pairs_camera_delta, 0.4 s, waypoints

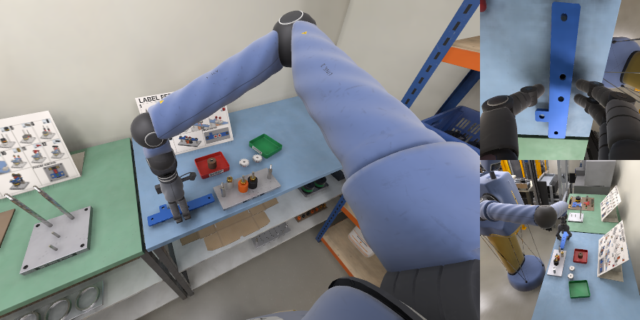R -228 182 735, 0 72 69, 43 63 -65, 56, tips 0 -40 176, 15 38 178, -15 38 178. Base. Camera 674, 0 -72 -70

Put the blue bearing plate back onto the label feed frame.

position x=+0 y=+1 z=+1 grip=-14 thumb thumb_x=+0 thumb_y=+9 thumb_z=+0 index index_x=+0 index_y=-7 index_z=+0 middle middle_x=+0 middle_y=-7 middle_z=+0 | base forward=+0 left=+0 turn_left=+0.0
